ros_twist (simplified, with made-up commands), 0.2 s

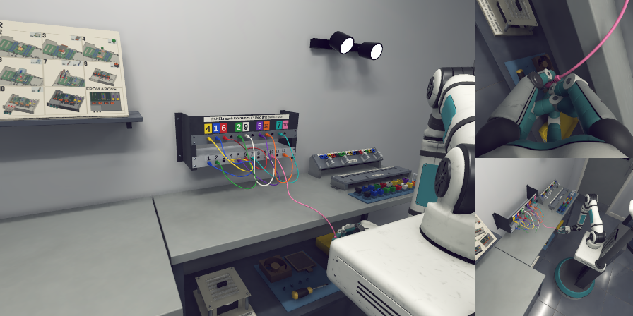R 453 -146 791, 78 41 -47, 45 -89 -2, 6, tips 0 -9 149, -14 4 114, 4 8 146, -8 12 148, 21 7 89. Base. Camera -106 509 1308, 88 -40 -27, -41 -91 2

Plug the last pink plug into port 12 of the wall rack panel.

twist: {linear: {x: -0.018, y: -0.009, z: 0.051}, angular: {x: -0.57, y: 0.37, z: 0.16}}
gripper: {position: 0.000}
thumb: {thumb_x: 0.000, thumb_y: 0.000, thumb_z: 0.000}
index: {index_x: 0.000, index_y: 0.000, index_z: 0.000}
middle: {middle_x: 0.000, middle_y: 0.000, middle_z: 0.000}
ring: {ring_x: 0.000, ring_y: 0.000, ring_z: 0.000}
little: {little_x: 0.000, little_y: 0.000, little_z: 0.000}
cmd_vel: {linear: {x: 0.000, y: 0.000}, angular: {z: 0.00}}
